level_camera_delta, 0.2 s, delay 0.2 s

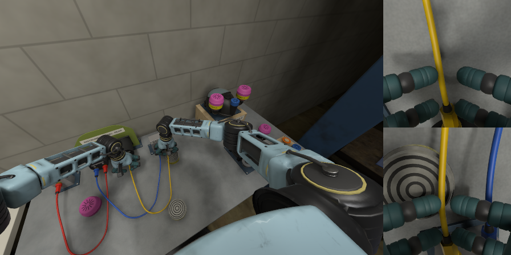R -144 629 393, -13 99 -4, -94 -14 -30, 7, tips 19 -13 107, 19 10 107, -19 12 108, -19 -13 108. L -321 627 303, -1 100 5, -95 0 -31, 15, tips 19 16 109, 19 -15 109, -19 -15 109, -19 15 109. Base. Camera 674, 0 73 69, 100 0 0

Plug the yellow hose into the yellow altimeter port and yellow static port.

R501488498500500498519t500491502i500511502m500510501r500492501 L501488497499500500511t500505500i500494500m500494500r500506500 B500500500
